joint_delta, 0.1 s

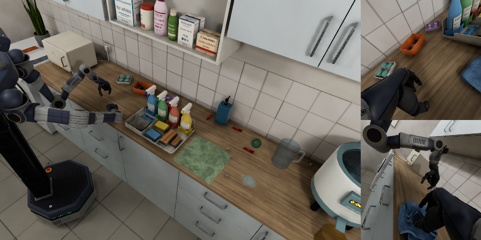R joints 26 85 -128 60 7 53 65, 525 -28 52, -2 44 -90, -3 90 44, 16, tips 15 25 125, 15 69 126, 7 44 74, -10 40 66, -21 39 59. L joints -21 31 31 96 -6 -93 3, 539 184 75, -8 -23 -97, -98 -18 13, 28, tips 15 -17 124, 15 -76 125, 7 -43 74, -10 -40 66, -21 -39 60. Torso joints 636. Base. Camera 422 -1304 1197, 34 63 -70, 91 -41 7

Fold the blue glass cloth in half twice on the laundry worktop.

R495514490507494488512493t500505500i500495500m500500500r500500500l500500500 L500500500500500500500501t500500500i500500500m500500500r500500500l501500499 B500500500
